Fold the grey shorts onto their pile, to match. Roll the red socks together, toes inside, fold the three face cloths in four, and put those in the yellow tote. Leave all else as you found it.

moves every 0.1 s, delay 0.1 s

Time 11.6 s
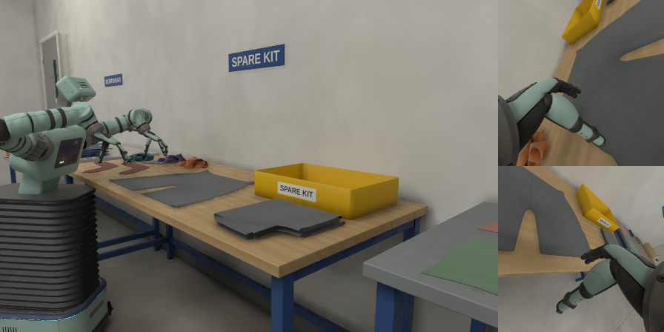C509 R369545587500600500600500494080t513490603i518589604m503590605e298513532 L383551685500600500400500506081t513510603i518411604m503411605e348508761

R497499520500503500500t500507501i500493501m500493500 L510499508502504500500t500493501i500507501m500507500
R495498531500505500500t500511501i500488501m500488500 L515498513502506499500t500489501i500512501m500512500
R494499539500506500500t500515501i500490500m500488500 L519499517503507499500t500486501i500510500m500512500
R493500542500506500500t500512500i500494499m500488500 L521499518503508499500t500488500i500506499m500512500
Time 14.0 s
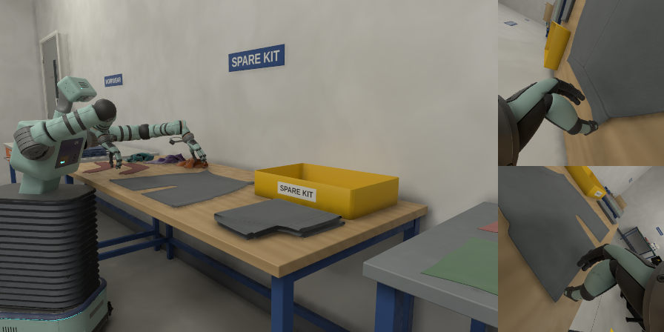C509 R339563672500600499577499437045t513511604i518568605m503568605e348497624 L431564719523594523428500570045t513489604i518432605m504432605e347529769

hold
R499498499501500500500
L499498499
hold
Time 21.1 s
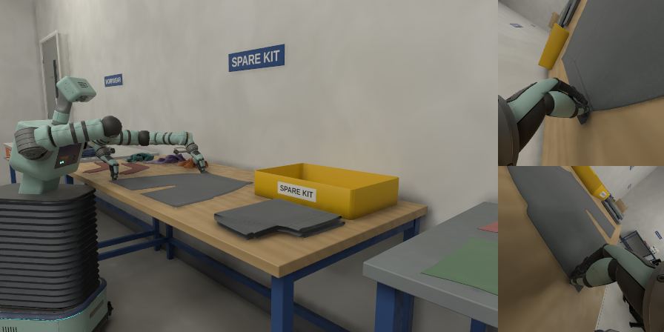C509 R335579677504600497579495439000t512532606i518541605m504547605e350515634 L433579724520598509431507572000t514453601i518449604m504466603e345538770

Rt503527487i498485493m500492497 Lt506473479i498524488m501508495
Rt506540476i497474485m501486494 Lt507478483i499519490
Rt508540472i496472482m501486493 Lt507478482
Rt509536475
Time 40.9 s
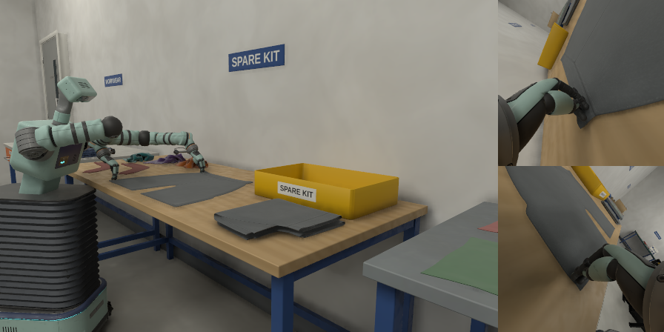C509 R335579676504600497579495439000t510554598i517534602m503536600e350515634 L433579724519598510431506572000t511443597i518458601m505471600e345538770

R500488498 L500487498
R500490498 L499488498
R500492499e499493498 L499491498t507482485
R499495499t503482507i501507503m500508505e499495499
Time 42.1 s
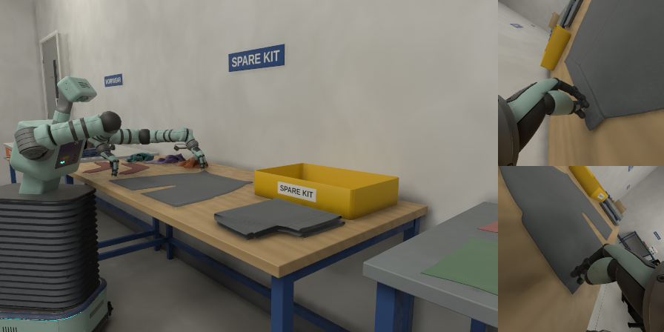C509 R335574676504600497579495439000t511549599i519539605m504536600e350510633 L434574723519598510431507572000t511448600i519454602m503463602e346536770

R502498497501501500500t496451505i503541501m498541505e500494496 L501498496500500501500t497551504i501468502m499461503
R502498496t499460501i502535500m500530502e501497495 L502497495t500539501i499475500m499468500
R502498496500501500500t502477498i499520498m502518498e502498494 L502497495t502523498m502481498
R503498496500501501500i497508499e501496494 L502498496501500501500i498495500
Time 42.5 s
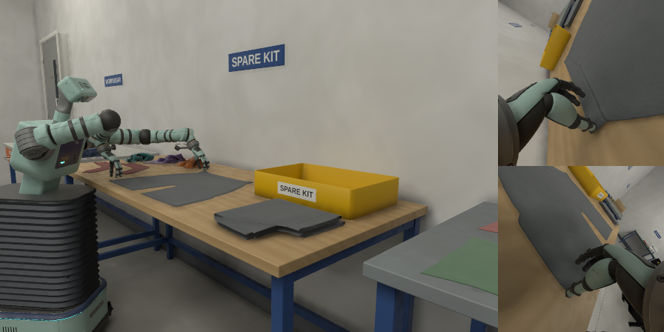C509 R336574675504600497578495438054t509507607i523574606m501574606e350508631 L435574722518598509431506572056t509494606i521423605m501427606e347536768

R503498495i496502500e500495495 L502498496
R502499495501501500500e501496494 L502498495500500501500t501501500
R502499496e501497495 L502498495t501500500i499501500
R503497496500501500500t501500499e501496494 L502497496500499501500
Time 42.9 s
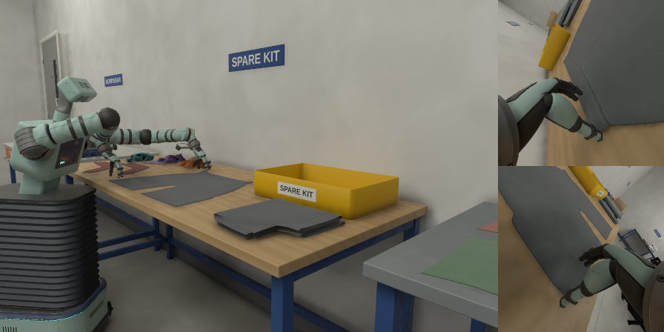C509 R338574673503600498578496437072t511497605i519582605m503582605e350506629 L437574721517598510431504572072t512503605i519418605m503420605e349536766

R503498496500501500500e501496494 L501498496t501499499i499501500m501499500
R502498495500501500500t502501499i499499500m501499500e501496494 L501497495
R502498495500501501500t501500500m501499501e502499493 L502498495501500501500
R503498496e503500492 L502497496
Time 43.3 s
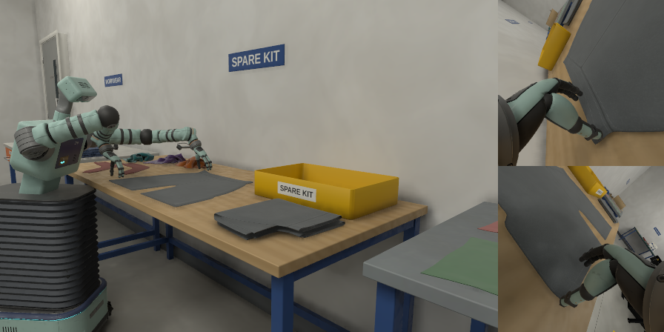C509 R339574672503600498577497436071t512498604i519582605m503582604e350504627 L438573719516598510431504572070t513502605i518419605m503419605e350536764

R502498497501501500500e502500494 L501497496
R500499497 L500499497500500500500
hold
L499498499
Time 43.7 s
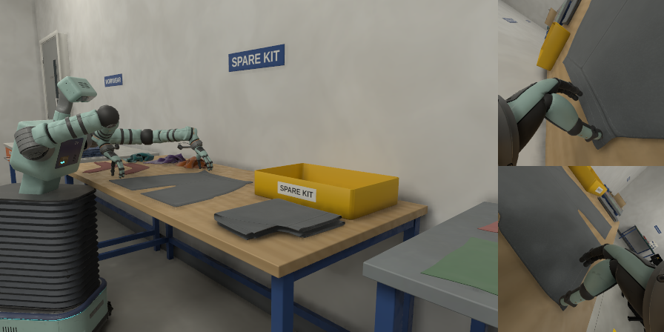C509 R341574671502600499576498435071t512497605i518581605m504581605e350503625 L439573718514598510431502572071t513502604i518419605m504419605e352535762

hold
hold
R501501498 L499500499
R502504497 L499504499
R502506497 L499507498
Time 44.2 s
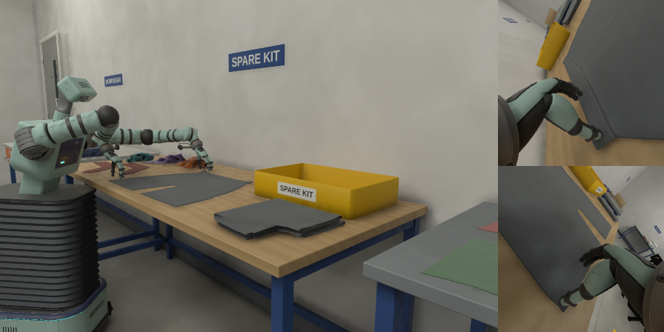C509 R341574670502600499576498435071t512497605i518581605m504581605e350504625 L439574718514598510431503572071t513502604i518419605m504419605e352536762

R502507497 L499508498
R501507497 L499507499
R500506498 L499505499500500500500
R499504499 L499503499
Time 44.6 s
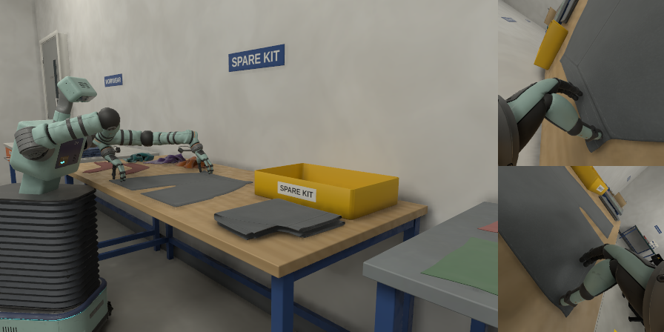C509 R342578669502600499576498435071t512497605i518581605m504581605e351506625 L439578717514598510431503572071t513502604i518419605m504419605e352538761

R499503499 L499502499
L498502499
R500501500
Li500500501
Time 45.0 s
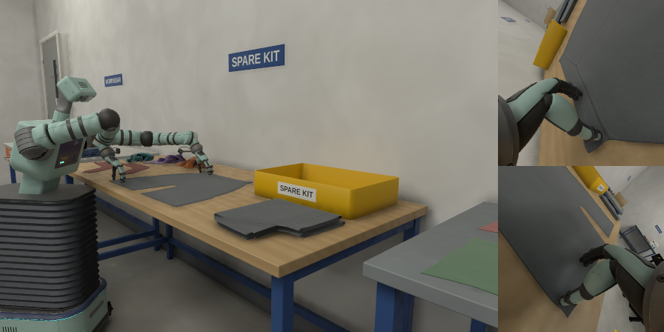C509 R342579669502600499576498435071t513497605i518581605m504581605e352507625 L439579717514598510431502572071t512503604i518419605m504419605e352538761

Lt502500501
R499501499t501500499
hold
Rt500502500i500496501m500497500 Lt502498500i500501500m500503500
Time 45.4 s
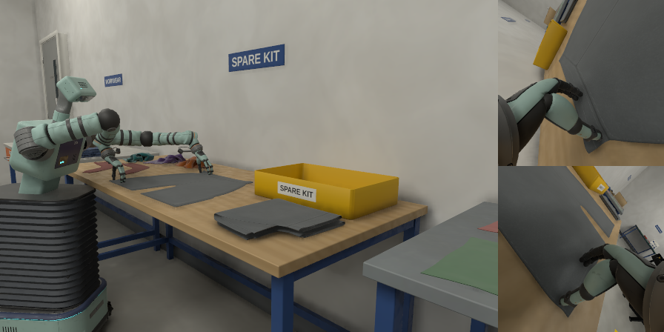C509 R342579669502600499576498435071t513498604i518581605m504581605e352507625 L439579717514598510431502572071t511502605i518420606m504419605e352538761

Rt500507500i500490500m500492500 Lt502492500i500507500m500509500
Rt500513500i500487500m500488500 Lt501490499i500510499m500512500
Rt500514500i500489500m500488500 Lt501488500i500510500m500512500
Rt500514500i500489500m500488500 Lt501488500i500511500m500512500
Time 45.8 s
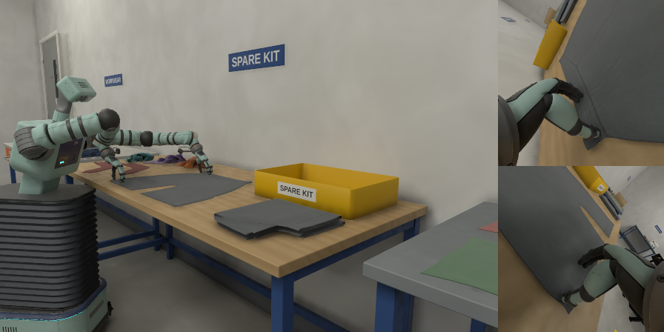C509 R342579669502600499576498435057t512503604i518571605m504574605e352507625 L439579717514598510431502572058t511497604i517425605m504428605e352538761

Rt500512500i500495500m500489500 Lt501487500i500512500m500505500
Rt500505500i500495500m500495500 Lm500505500
Rt500504500m500495500 Lt502493500i500504500
Rt500503500 Lt502487498i500508499m500507499
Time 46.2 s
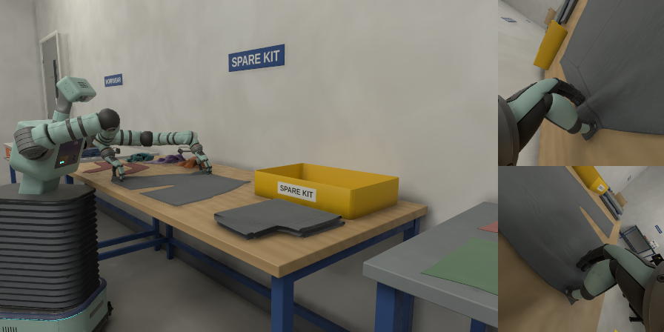C509 R342579669502600499576498435040t512513604i518564605m504566605e352507625 L439579717514598510431503572039t512487604i517433605m504437605e352539761

Rt500504500 Lt502480496i500513498m500509498
Rt501507499i500495499 Lt502481496i500514498m500508498
Rt501515498i499489498m500495499 Li500512498m500507499
Rt502521496i499486497m500492498 Lt499497500i500506499
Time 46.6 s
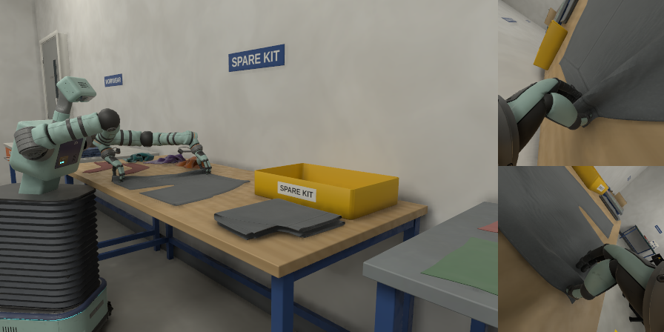C509 R342579669502600499576498435034t512516604i518561605m504565605e352507625 L439579717515598510431503572012t514469601i517443604m504446603e352539761

Ri499488497m500492498 L499501501t499503502i500503500m500503501
Rt501508498i500494499 Lt499505502i500500501
Rt500500501i500498500m499496500
Rt500497501i500499501 Lt499504501
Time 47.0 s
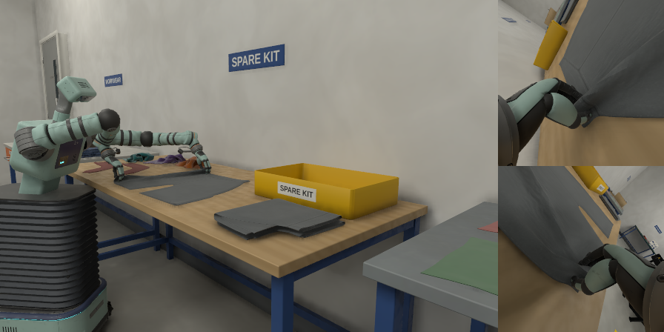C509 R342579669502600499576497435011t514531602i517551603m504557603e352507625 L439579717515598510431503572011t514471603i517445604m504449604e352539761

Rt499496502i500500501m500499501
Rt499496501m500499501 Lt499503501
Rt500496501 Lt499503501i500499501m500501501
Lt499503501
Rt500497501
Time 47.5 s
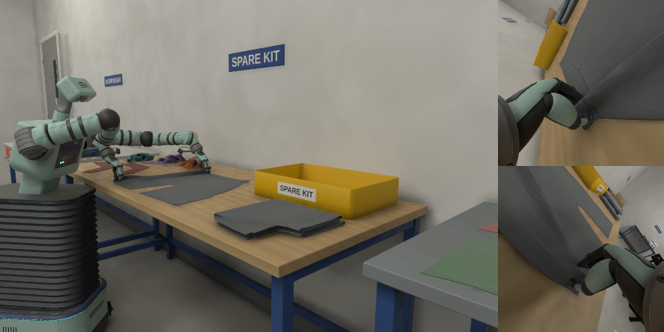C509 R342579669502600499576497435014t513527603i517551604m504556605e352507625 L439579717515598510431503572014t513474604i517445605m504449605e352539761

Ri500501501
Rt500497501
hold
Rt500500501i501500500m500498500 Lt500499500i500501500m500502499
Rt501508498i500494498m500495499 Lt500491497i500506498m500504498
Rt502517494i500489496m500492498 Lt501482494i500512496m500507497
Rt502523490i499485494m500490497 Lt502477490i500516494m500508496
Lt502482492m500507497
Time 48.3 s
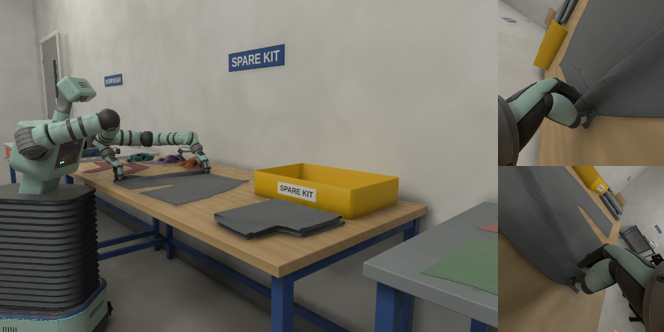C509 R342579669502600499576497435006t514531602i518547604m504553604e352507625 L439579717514598510431503572004t514468602i518450603m504452604e352539761

Ri499487495 Lt502482492
Rt502518492m500494498 Li499511496m500508497
Ri500486494 Li499512496
Rt503519492i500485494m500493498 L499500500t502481492m501509497
Li499513495
Lt502480491i499513495m501509496
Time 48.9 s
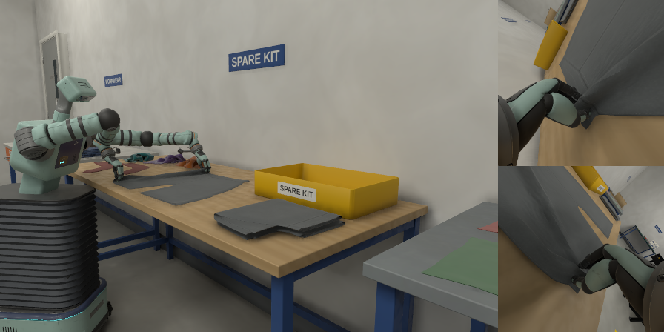C509 R342579669502600499576497435003t513533602i516547604m503550604e352507625 L439579717514598510431503572003t514467602i518451604m503453604e352539761

R499501499t504521491i503485493m501493497 Lt502479491i499514495m500510496
Ri503484493
Rm501492497 Lt502479490i499514494
Lt502478490i498515494m501510496
hold
Lm502510495
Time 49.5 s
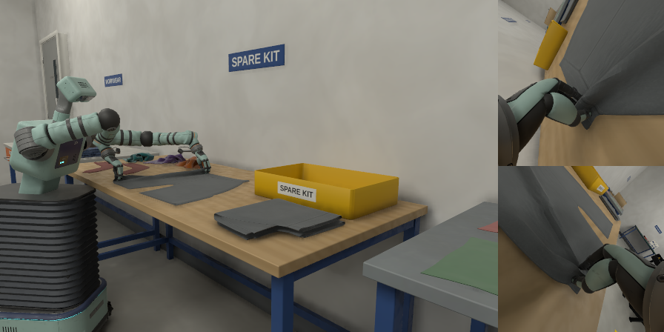C509 R342579669502600499576497435002t512532603i514546604m504549604e351507625 L439579717515598510431503572002t514468603i518452605m502454605e352538761

Lt502477489i500515493m502510495
hold
R499501499 L500500501
R500498499 L500498500
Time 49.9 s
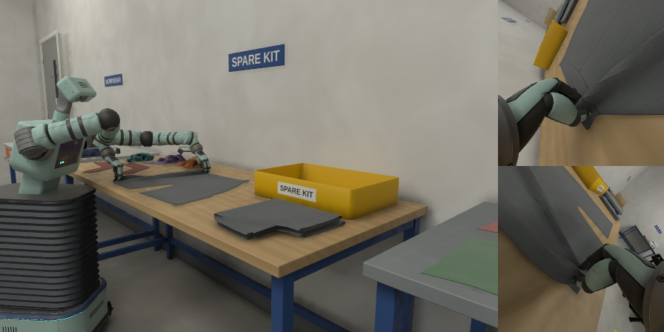C509 R342579669502600499576497435002t512532603i514546604m504549604e351507625 L439579717515598510431503572002t514468603i518452605m504455605e352538761

R500495498 L499496499
R500491498t504522490i502484493 L499492499
R499488498 L499488499
R499486498i501483493m500494498 L499487499
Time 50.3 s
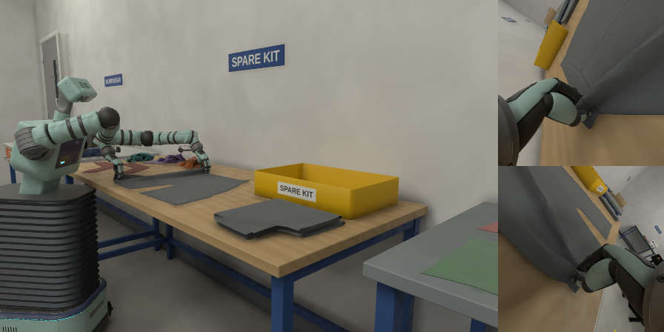C509 R343577669502600499576498435001t514533603i517546605m504546604e351505624 L440577717514598510431502572002t514468603i518453604m504454606e352538761

R500485498 L499487499
R500486498t502522489m500493497 L500487498
R500487498t503523489i499483492 L500488498
R500489498 L500490499
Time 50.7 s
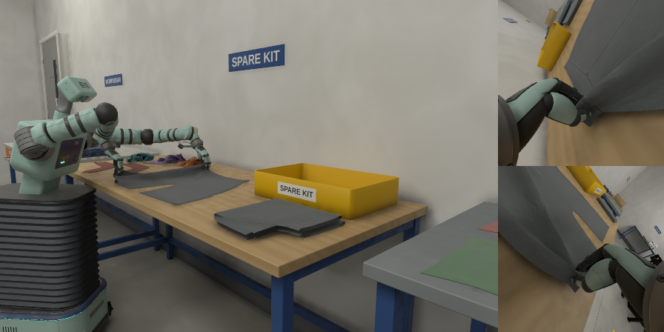C509 R343571668502600499576498435000t513533603i517545605m503546604e350501622 L440572717514598510431503572002t514468603i518453604m504454606e352535761

R500492498 L499492499
R499495499t503524489m500493497
hold
L499498500
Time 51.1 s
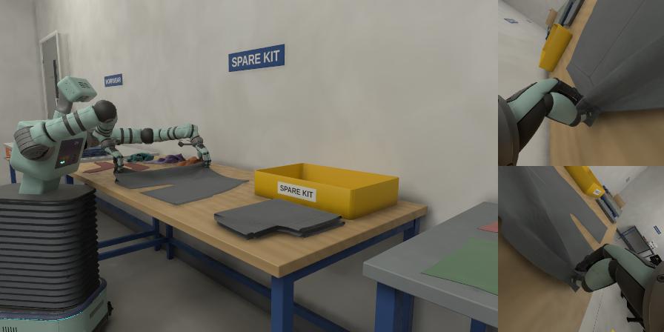C509 R343568668502600499576498435000t513533603i518545605m503546604e349498621 L440569716514598510431502572002t514468603i518453604m504454606e353534760

Ri498482492
hold
Rm501492496
Rt502525488i497482491
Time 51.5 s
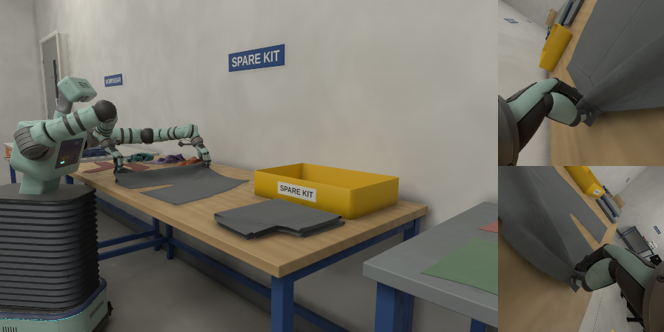C509 R343568668502600499576498435000t514532604i519544605m503546604e349498621 L440569717514598510431503572002t514468603i518453604m504454606e353534760

R500498499 L499498499
R501494497 L500496497501500500500
R503489494e501496489 L502493494
R505483491e499492486 L505490491502500499500
R508479490e498489483 L506489490503500498500
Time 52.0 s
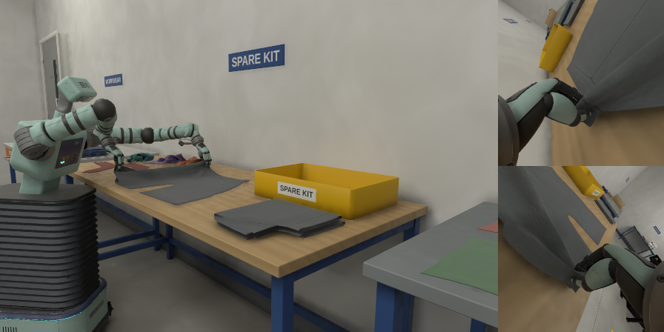C509 R345565667502600499576498435000t514532604i519544605m503545604e349497619 L441568715514598511431502572002t514468603i518453604m504454606e354533759

R509478489 L507488488504500497500
R510479488 L508488489503499498500
R510480487 L508490488503499498500
R511481487 L508491488503500498500
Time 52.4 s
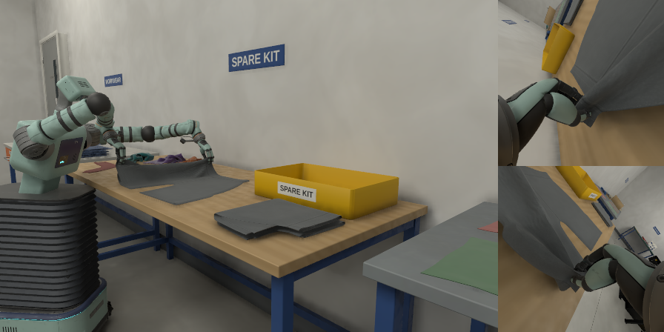C509 R349556662502600499576498435000t514532604i519544605m503545604e348491611 L445564711517597516430500572002t514468603i518453604m504454606e357531753

R512482486 L508491488
R512482485 L508492488
R512483485 L508492487
R513484485 L509492487
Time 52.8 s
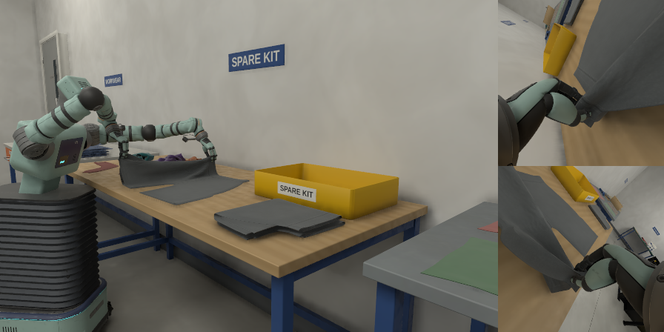C509 R355550657502600499576498435000t514532604i519544605m503545604e345486603 L449561706518597518430499572002t514468603i518453604m504454605e360529745

R514484484 L509492488
R513485484 L509493488
R511488486 L507495490
R508492490 L503496492
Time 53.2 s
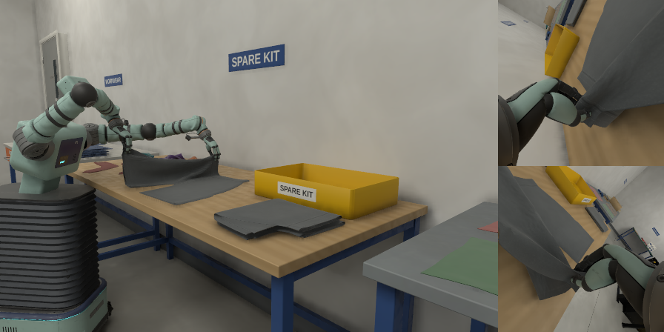C509 R362543650502600499576498435000t514532604i519544605m503545604e342482594 L455558701518597518430500572002t514468603i518453604m504454605e363526734

R503495495 L500497496
hold
hold
hold
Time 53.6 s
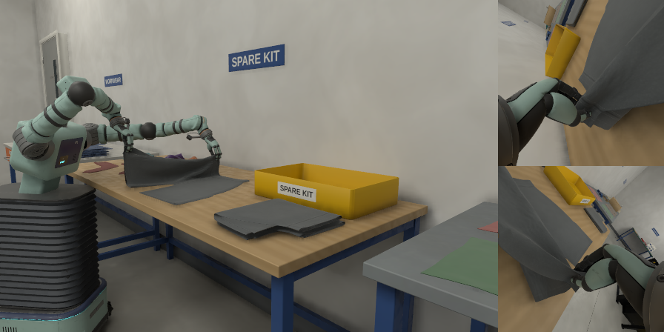C509 R363541648502600499576498435000t514532604i519544605m503545604e341481591 L456558699518597518430500572002t514468603i518453604m504454605e363525730

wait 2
L496498499
L495499500
hold
L497498500
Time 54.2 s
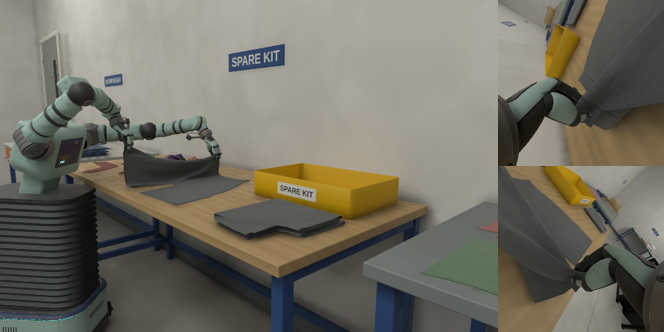C509 R363541648502600499576498435000t514532604i519544605m503545604e341481591 L455558699518597518430500572002t514468603i518453604m504454605e363526731

hold
hold
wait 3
L496498501 B501499500
L496498502 B502499500
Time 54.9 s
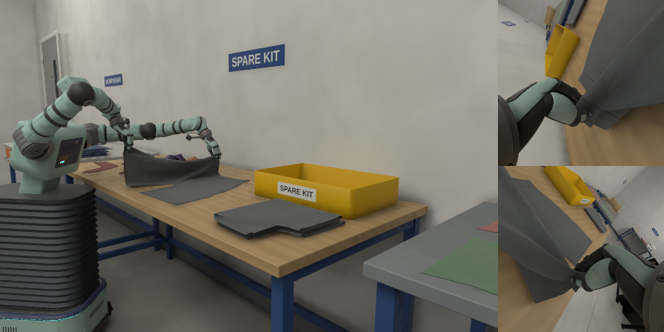C509 R363541648502600499576498435000t514532604i519544605m503545604e341481591 L455558699518597518430500572002t514468603i518453604m504454605e363526731

L496498502 B502498500
L495499503 B503497499
L493498503 B504496500
L493498504 B505496500
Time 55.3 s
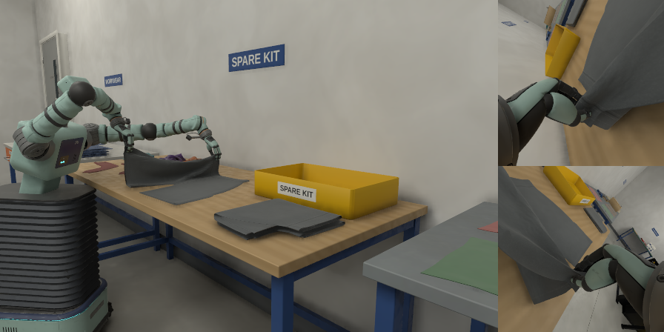C509 R364541647502600499576498435000t514532604i519544605m503545604e342482590 L455558699518597518430500572002t514468603i518453604m504454605e364526732

L492499505 B506495500
L492498506 B506494500
L492498506 B507493500
L490498507 B508493500
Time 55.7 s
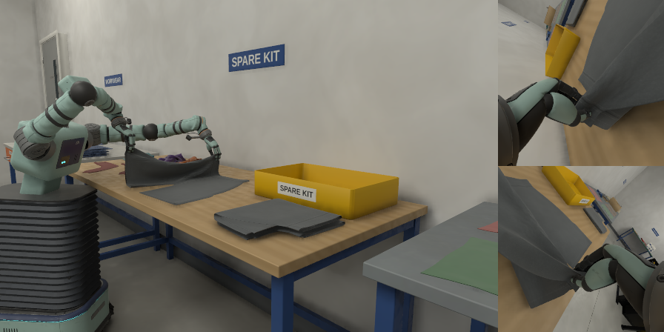C509 R367541644502600499576498435000t514532604i519544605m503545604e344482588 L455558699518597518430500572002t514468603i518453604m504455605e365527736

L490498507 B508493500
L490498508 B509492500
L490498509 B509491500
L490498509e496499513 B510491499
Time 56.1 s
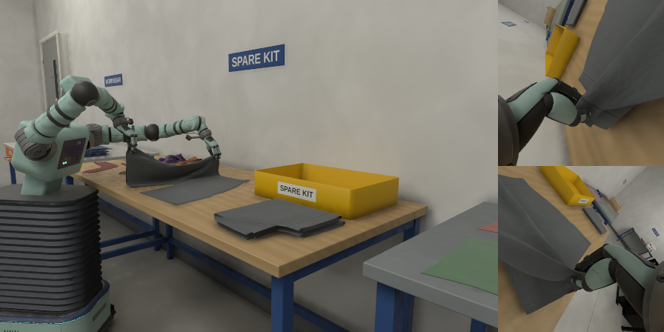C509 R370541641502600499576498435000t514532604i519544605m503545604e347482585 L455558699518597518430500572002t514468603i518453604m504455605e366528739

L488498509 B511491499
L488498510 B511490500
L489498510 B511490500
L487498510 B511490500
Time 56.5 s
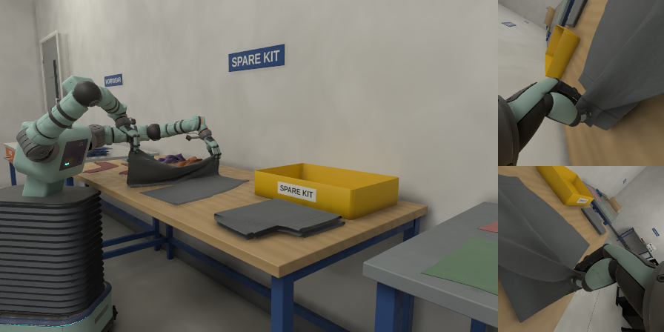C509 R374541636502600499576498435000t514532604i519544605m503545604e351482580 L455558699519597518430500572002t514468603i518453604m504455605e368527742

L487497511 B512489500
L488498511 B512488500
L488499510 B512489500
L487498510 B513489500
